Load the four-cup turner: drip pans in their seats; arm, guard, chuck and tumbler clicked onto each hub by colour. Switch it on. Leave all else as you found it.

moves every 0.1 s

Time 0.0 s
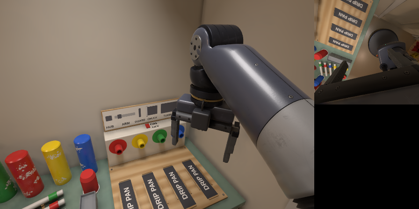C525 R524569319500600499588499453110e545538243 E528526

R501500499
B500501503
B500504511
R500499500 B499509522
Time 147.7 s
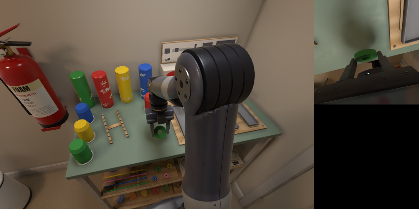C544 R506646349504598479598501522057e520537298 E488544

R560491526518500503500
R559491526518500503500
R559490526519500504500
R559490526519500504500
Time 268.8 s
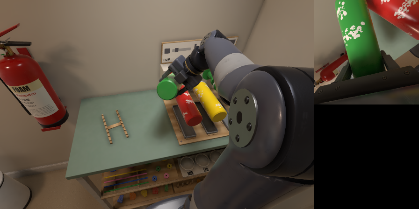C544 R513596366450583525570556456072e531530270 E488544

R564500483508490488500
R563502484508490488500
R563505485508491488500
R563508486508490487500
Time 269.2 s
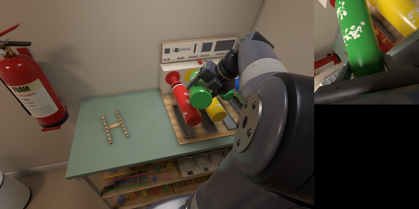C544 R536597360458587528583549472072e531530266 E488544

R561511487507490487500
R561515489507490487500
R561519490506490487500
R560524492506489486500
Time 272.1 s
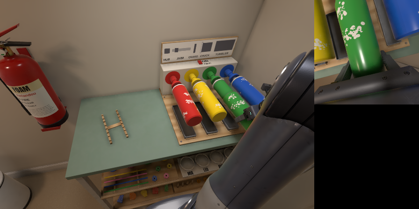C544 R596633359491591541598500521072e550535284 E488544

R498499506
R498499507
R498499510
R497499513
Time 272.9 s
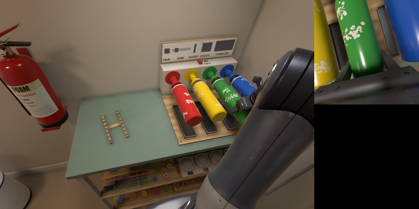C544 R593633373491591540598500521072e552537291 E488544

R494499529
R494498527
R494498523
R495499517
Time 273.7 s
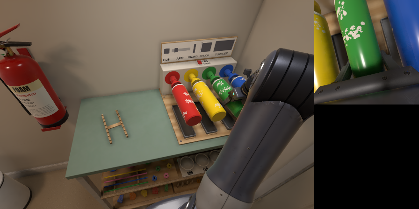C544 R590633386491592539598500521072e554540301 E488544

hold
hold
R499499506
R499499502
R500499500
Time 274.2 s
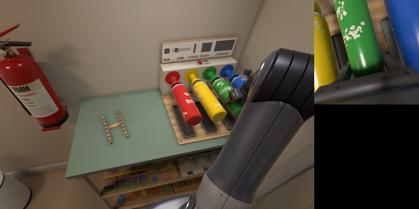C544 R590633385491591540598500521072e553540300 E488544

R500498499
hold
hold
R500499500502500500516
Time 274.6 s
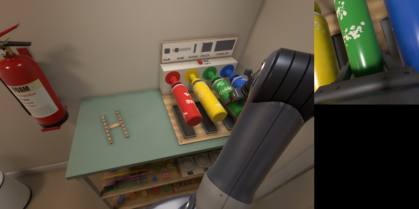C544 R590633384491591540598500521072e553540299 E488544

hold
hold
hold
R500499498
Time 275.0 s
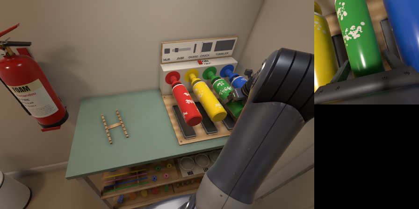C544 R590633385491591541598500521088e553540299 E488544

R500494497
R500488497
R499477501501500501500
R496468508502500501500
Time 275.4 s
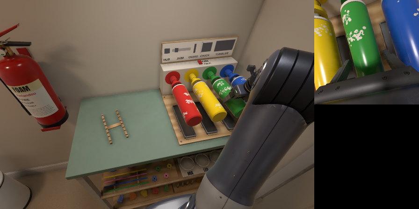C544 R590626385491590542598500521088e552539296 E488544

R490465525504500501500
R484468543506499501500
R479473553507499501500
R477479555507500502500
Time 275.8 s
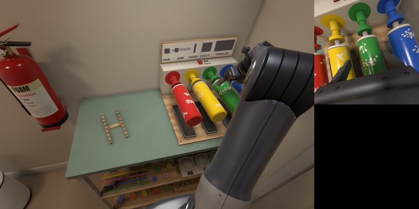C544 R583613403489586549598500522088e551540301 E488544

R475481556508500502500
R473483556509500502500
R472484555509500502500
R472486553508500502500
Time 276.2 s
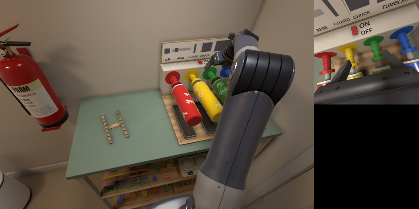C544 R571606427487580559598500521088e550546313 E488544

R475489547507500501500
R478492540506500501500
R484495530505500501500
R490498522504500501500
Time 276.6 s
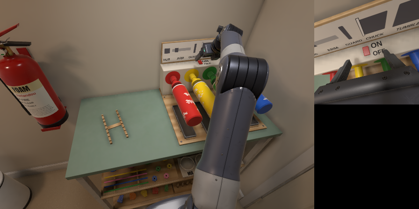C544 R563604442486576564598500521088e548554323 E488544

R495500513
R498501506
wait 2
R500499499
hold
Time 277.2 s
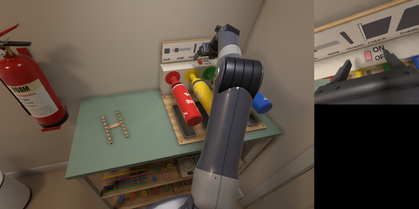C544 R562604446486574565598500521088e548557326 E488544

hold
hold
R500499498
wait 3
R500499501500500500460
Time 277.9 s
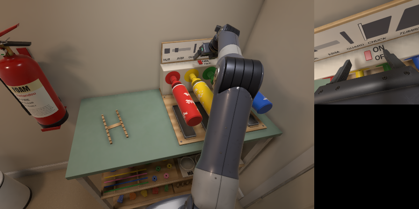C544 R562604446486574565598500521088e548556326 E488544

R499500503500500500460
R499501506500500500460
R498501508500500500460
R498502508500500500460
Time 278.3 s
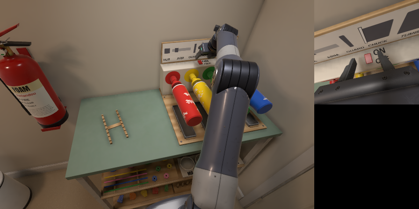C544 R561605449486575565598500521055e548559329 E488544

R498503508500500500460
R499503508500500500460
R499504507500500500460
R499505506
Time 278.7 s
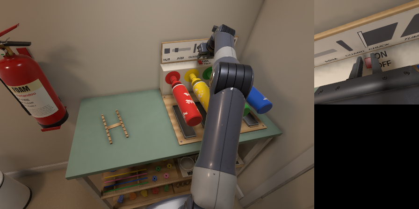C544 R561607453486575565598500521019e548563332 E488544

R499506505
R499507503
R499507501
R500508500
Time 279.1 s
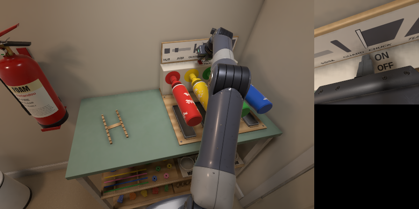C544 R560611455486575565598500521000e548565334 E488544

R500507500
R501506499
R501508498
hold
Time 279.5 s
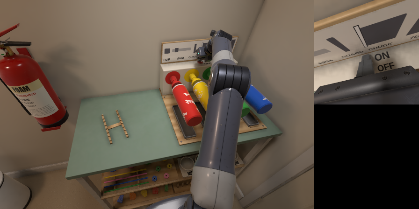C544 R560612455486574566598500521000e548565334 E488544

hold
hold
R501500497499500500540
R501494495498500500540
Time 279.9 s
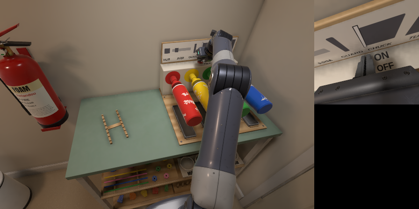C544 R561612455486574566598500521007e548565334 E488544

R501483488498500500540
R503472482498500500540
R507466471497500499540
R508466462496500499540
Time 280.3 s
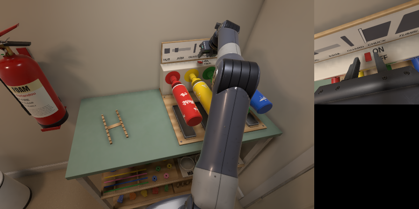C544 R563601445486577563598500521043e548559328 E488544

R509466455495500499540
R510470453494500499532
R510473451494500499500
R511475450494500498500
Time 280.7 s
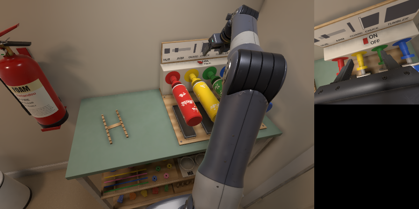C544 R567588425487582556598500521079e547547314 E488544

R511477449494500498500
R511479450494499499500
R509482456494499499500
R508486463495500499500
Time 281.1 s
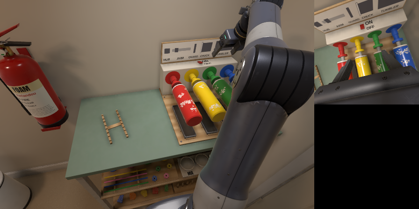C544 R571580406489586549598500522080e545539300 E488544

R506490471496500499500
R505492478497500499500
R503495487
R501497493498500500500
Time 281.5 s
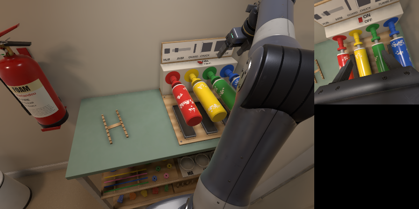C544 R573577398490588546598500522080e544536294 E488544

hold
hold
hold
hold
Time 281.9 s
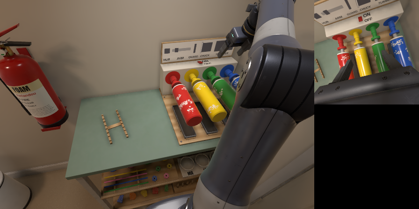C544 R573577397490588546598500522080e544536294 E488544

hold
R500500500
hold
hold
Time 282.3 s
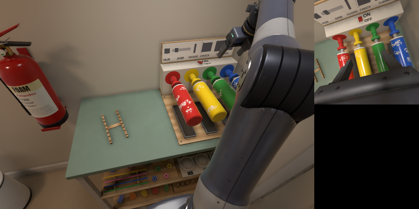C544 R573577397490588546598500522080e544536294 E488544

hold
R500500499
hold
hold
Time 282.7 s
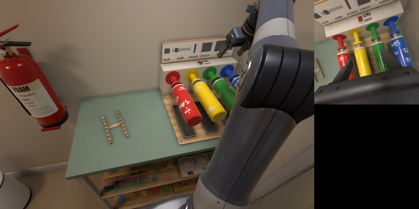C544 R573577397490588546598500522080e544536294 E488544

hold
hold
hold
hold
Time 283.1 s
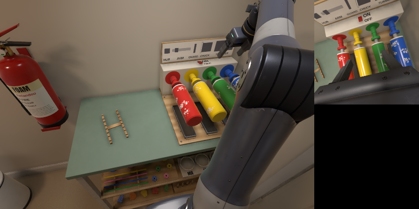C544 R573577397490588546598500522080e544536294 E488544

hold
hold
hold
hold
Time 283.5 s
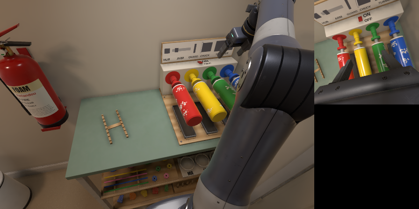C544 R573577397490588546598500522080e544536294 E488544

hold
hold
hold
hold
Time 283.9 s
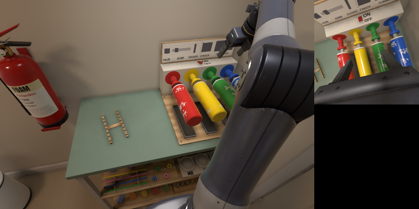C544 R573577397490588546598500522080e544536294 E488544

done
